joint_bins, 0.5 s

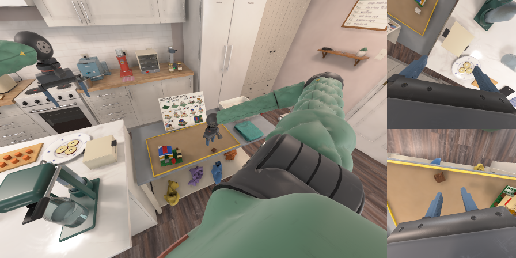R joints 8 90 -45 118 71 -58 34, 479 -586 126, 0 0 -100, 1 100 0, 44. L joints 98 18 -89 75 -84 95 -122, 899 -36 533, 0 0 -100, 0 100 0, 110. Torso joints 862. Camera 123 -65 846, 52 -51 -69, -70 -71 0

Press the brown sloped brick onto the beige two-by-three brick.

119 124 120 111 123 147 98 102 128 128 128 128 128 128 128 255 128
